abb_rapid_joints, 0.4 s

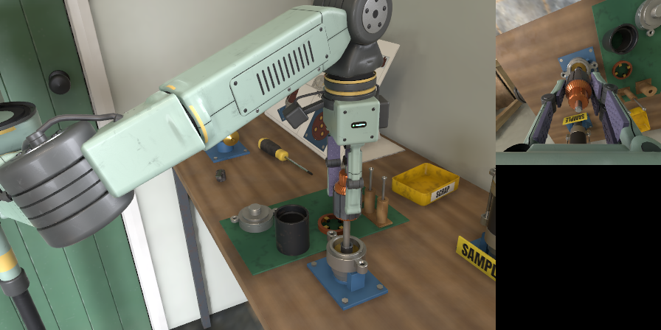R joints 70 108 -76 86 -73 105 -148, 708 -224 164, 0 -1 -100, 20 98 -1, 40. Torso joints 588. Base. Camera 457 -702 497, 20 86 -47, 96 -27 -9
MoveAbsJ [70.4,108.1,-75.5,85.6,-72.7,105.2,-148.4], vmax, fine, tool0;
g_MoveTo 39.6;
Set_torso [587.5];
Set_base [0.0,0.0,0.0];

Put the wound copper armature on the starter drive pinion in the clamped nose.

MoveAbsJ [71.1,106.0,-76.9,88.0,-74.3,103.2,-147.6], vmax, fine, tool0;
g_MoveTo 30.0;
